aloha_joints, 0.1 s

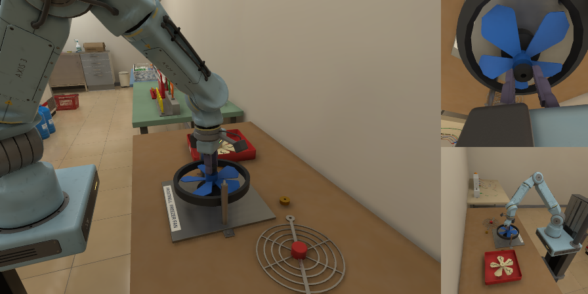R joints 46 40 50 117 -58 52 -123, 501 -68 109, 0 0 -100, 63 78 0, 27. Torso joints 522. Base. Camera 356 -621 429, 28 87 -41, 95 -31 -2
[0.794, 0.691, 0.880, 2.034, -1.009, 0.910, -2.146, 0.38, 0.522, 0.000, 0.000, 0.000]

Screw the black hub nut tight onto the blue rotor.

[0.779, 0.681, 0.859, 2.036, -0.988, 0.896, -2.050, 0.25, 0.523, 0.000, 0.000, 0.000]
